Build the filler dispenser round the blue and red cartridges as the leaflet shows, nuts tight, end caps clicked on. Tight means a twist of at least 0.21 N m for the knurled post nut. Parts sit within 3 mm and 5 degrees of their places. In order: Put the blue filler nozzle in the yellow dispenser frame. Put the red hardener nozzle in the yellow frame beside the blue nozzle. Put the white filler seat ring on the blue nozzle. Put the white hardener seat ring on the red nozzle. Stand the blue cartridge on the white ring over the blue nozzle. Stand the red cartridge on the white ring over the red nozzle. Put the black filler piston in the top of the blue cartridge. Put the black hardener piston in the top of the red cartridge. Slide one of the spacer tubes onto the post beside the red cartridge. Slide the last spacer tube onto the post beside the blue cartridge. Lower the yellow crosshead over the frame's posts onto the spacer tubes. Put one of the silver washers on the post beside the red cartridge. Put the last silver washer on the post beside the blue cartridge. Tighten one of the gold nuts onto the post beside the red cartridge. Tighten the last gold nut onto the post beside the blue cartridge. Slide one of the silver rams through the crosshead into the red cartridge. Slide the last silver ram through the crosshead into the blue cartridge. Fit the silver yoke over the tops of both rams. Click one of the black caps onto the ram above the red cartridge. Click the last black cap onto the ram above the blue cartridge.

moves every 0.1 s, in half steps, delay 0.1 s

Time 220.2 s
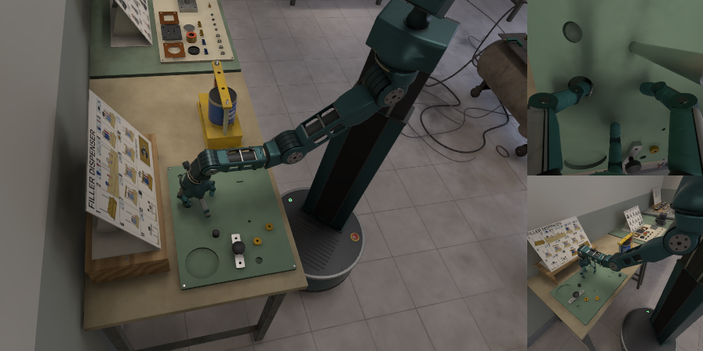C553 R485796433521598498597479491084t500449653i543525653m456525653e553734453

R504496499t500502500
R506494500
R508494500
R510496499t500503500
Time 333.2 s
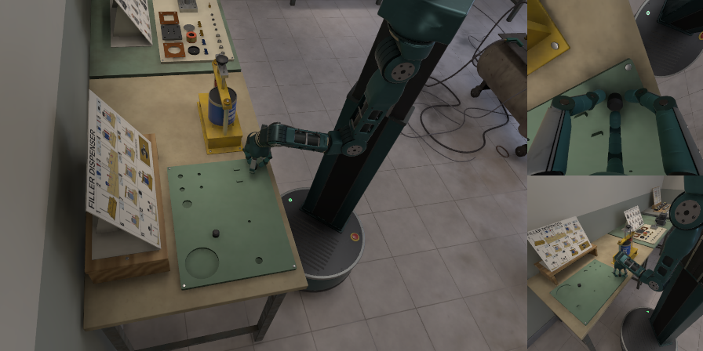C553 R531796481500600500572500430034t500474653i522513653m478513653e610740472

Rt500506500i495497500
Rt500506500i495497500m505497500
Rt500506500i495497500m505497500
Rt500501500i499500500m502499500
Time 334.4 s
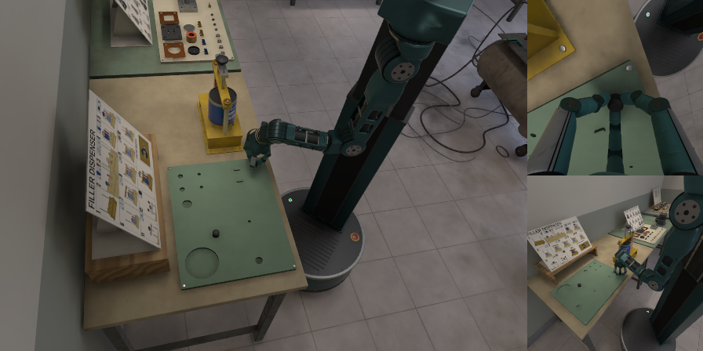C553 R530791482500600500572500430018t500483652i515509652m485509652e609740472

R475416560500504500500
R475410569
R478408572
R480408572500498500500
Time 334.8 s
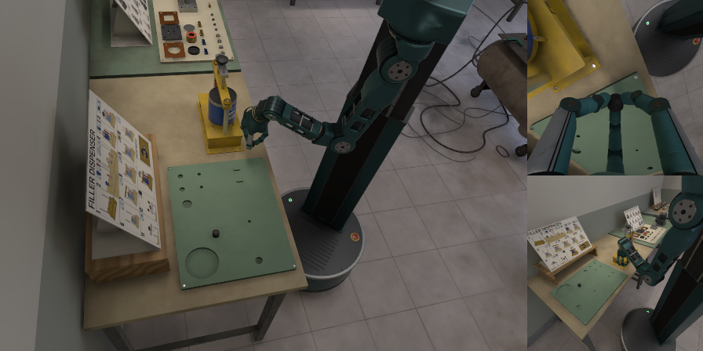C553 R525774495500600500570500429018t500483652i515509652m485509652e601739474

R483410572
R483410572501498499500
R483410575501500499500
R482408573500504500500
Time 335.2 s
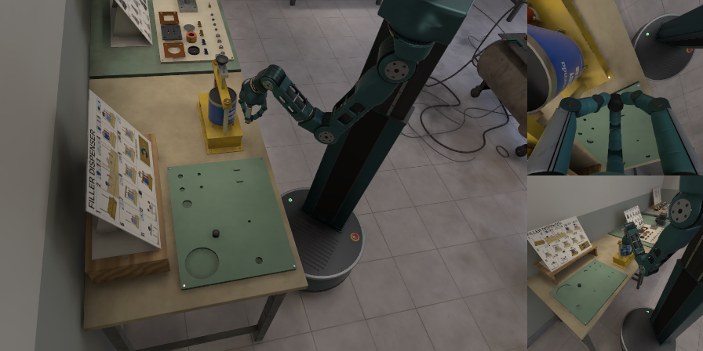C553 R522756510500600500571500429018t500483652i515509652m485509652e588736480

R480410575500508500500
R478410572499512499500
R475410572500516497500
R469410569501520499500
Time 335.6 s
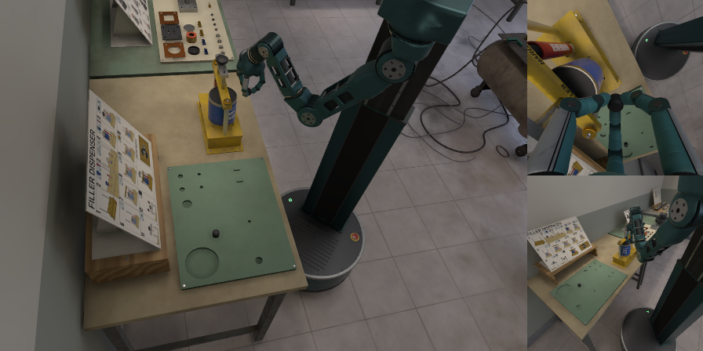C553 R518737525500600499566499425018t500483652i515509652m485509652e573728491

R462410564501524499500
R455410560500526500500
R448418556500528500500
R444434549501528501500
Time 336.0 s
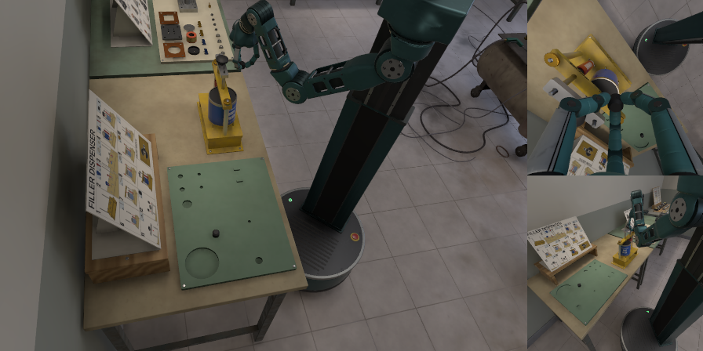C553 R510719538501600499553499415018t500483652i515509652m485509652e559713502

R431458541501526501500
R417488535501524501500
R420510527501520501500
R440524516501512501500
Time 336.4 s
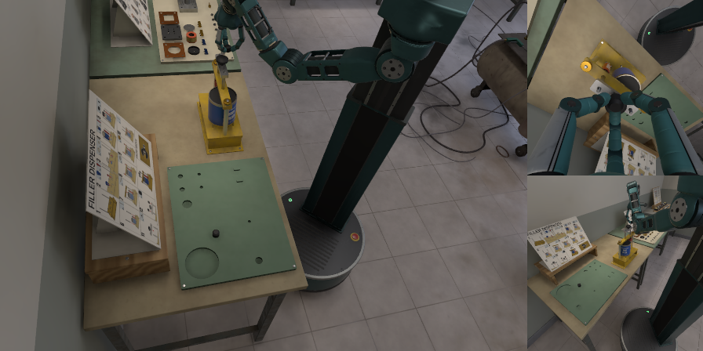C553 R495712546501600499536498407018t500483652i515509652m485509652e548696507

R465524506501506501500
hold
hold
hold
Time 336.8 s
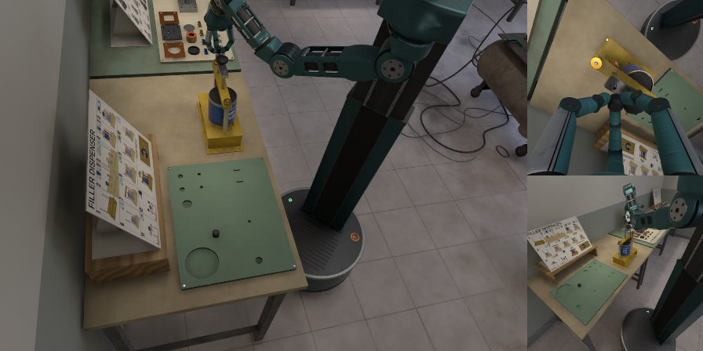C553 R488716548501600499532499405018t500483652i515509652m485509652e545691507

hold
R504508507504500504500t500513493i483490490m516492491
R508514514508500509500t500521489i474485483m525486484
R511516514t500524486i471483479m528485480
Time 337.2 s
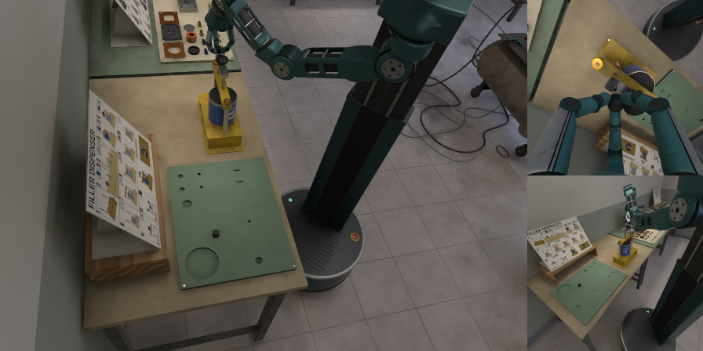C553 R489717549498600501532501405017t500484652i515509652m485508652e545693507

R510514510i471483479m528484480
R506514506i471483479m528485480
R501516501m528485480
R499516499
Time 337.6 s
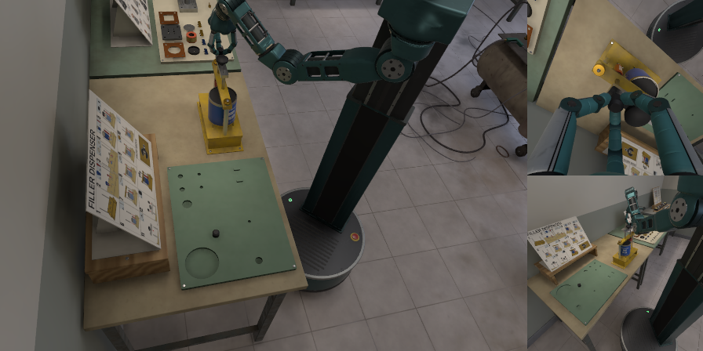C553 R490720551496600503532504405016t500484652i515509652m486508651e548697507

R499516499
R501518499
R503520500
R501520501
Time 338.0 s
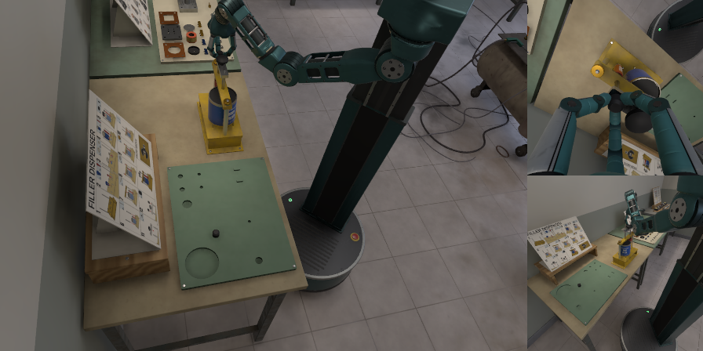C553 R490723551496600503532504405016t500484652i515509652m486508651e549698506

R500524500
hold
Ri472483480m527485481
R499512499
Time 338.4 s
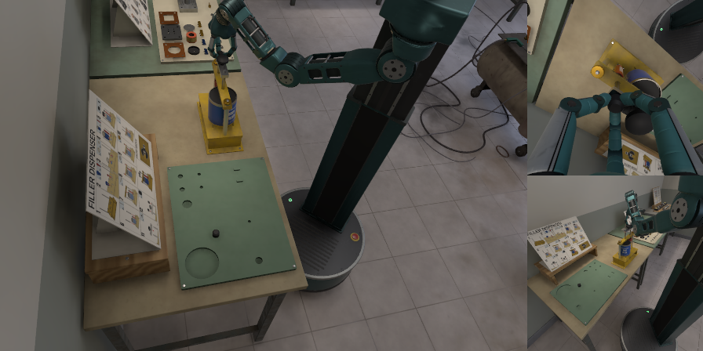C553 R490723551496600503532505405016t500484652i515509651m486508651e549699506

R499502499
R500494500
R500490500
R500488500
